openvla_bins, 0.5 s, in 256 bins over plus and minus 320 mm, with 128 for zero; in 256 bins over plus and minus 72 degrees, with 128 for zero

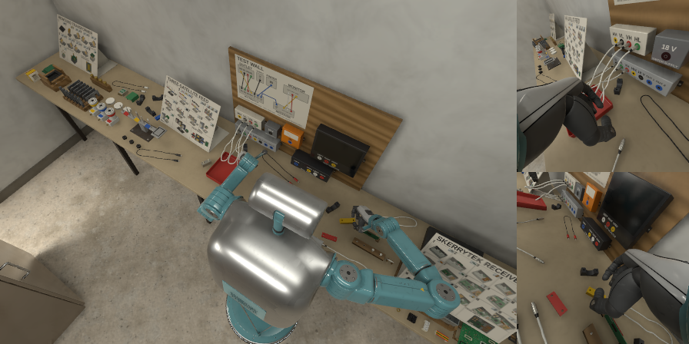R 427 220 1329, -26 51 82, 3 -84 54, 10, tips 18 29 106, 18 65 108, 6 43 74. L -34 -48 1514, 36 32 87, 69 54 -49, 10, tips 18 -29 106, 17 -66 108, 7 -43 74. Base. Camera 1418, 1 -54 -84

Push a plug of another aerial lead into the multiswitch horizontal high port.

128 128 128 128 128 128 27 128 128 128 128 128 128 128 128 128 131 147 136 133 110 105 29 128 128 128 128 128 128 128 128 128 128 128 128
